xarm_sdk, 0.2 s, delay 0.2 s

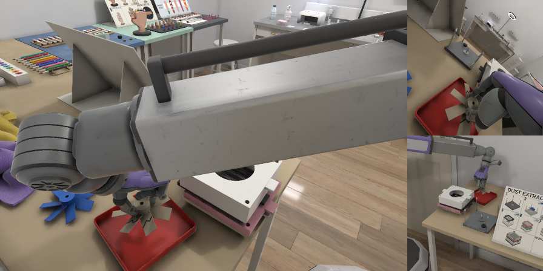R 633 306 840, 0 0 -100, -7 -100 0, 21, tips 15 28 122, 24 62 123, 5 64 122, -8 29 64, -17 31 56. Base. Camera 391 517 1216, 40 -71 -58, -85 -52 5
arm.set_servo_cartesian([632.9, 306.5, 840.5, -180.0, 0.3, -4.1])
arm.set_gripper_position(188)
arm.move_thumb(15.2, 27.7, 122.0)
arm.move_index(24.3, 62.3, 122.8)
arm.move_middle(5.4, 64.3, 122.4)
arm.move_ring(-8.2, 28.6, 63.8)
arm.move_little(-17.1, 30.7, 55.9)
base.move(0.0, 0.0, 0.0)

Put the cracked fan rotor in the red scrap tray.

arm.set_servo_cartesian([631.3, 304.0, 804.6, -180.0, 0.3, -4.1])
arm.set_gripper_position(54)
arm.move_thumb(16.2, 48.7, 114.0)
arm.move_index(22.4, 50.0, 120.1)
arm.move_middle(6.1, 55.8, 118.9)
arm.move_ring(-8.7, 29.0, 62.5)
arm.move_little(-16.5, 30.6, 56.5)
base.move(0.1, 0.1, 0.0)
